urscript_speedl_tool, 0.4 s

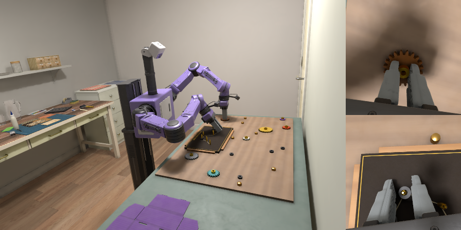R 220 514 1239, 54 82 -17, -30 1 -95, 27. L 302 525 1462, 0 100 0, -31 0 -95, 17. Base. Camera 1356, -3 31 95, 99 11 0

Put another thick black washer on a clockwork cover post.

speedl(in_tool([0.153, 0.057, -0.028, 0.00, 0.02, 0.00]), a=5) # right
rq_move(152) # right
speedl(in_tool([-0.016, 0.058, -0.117, 0.00, 0.00, 0.03]), a=5) # left
rq_move(255) # left
set_base([0.000, 0.000, 0.000])
